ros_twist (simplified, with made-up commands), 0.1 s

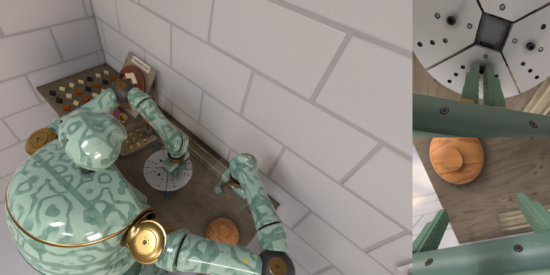R 409 -320 192, 0 0 -100, 13 99 0, 99. L 382 -64 127, 0 1 -100, 100 -6 0, 8. Base. Camera -29 -420 992, 58 33 -75, 59 -80 10

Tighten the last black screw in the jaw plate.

right_twist: {linear: {x: 0.000, y: 0.000, z: 0.000}, angular: {x: 0.00, y: 0.00, z: 0.00}}
right_gripper: {position: 0.099}
left_twist: {linear: {x: 0.002, y: -0.004, z: 0.000}, angular: {x: -0.03, y: 0.05, z: -2.09}}
left_gripper: {position: 0.004}
cmd_vel: {linear: {x: 0.000, y: 0.000}, angular: {z: 0.00}}
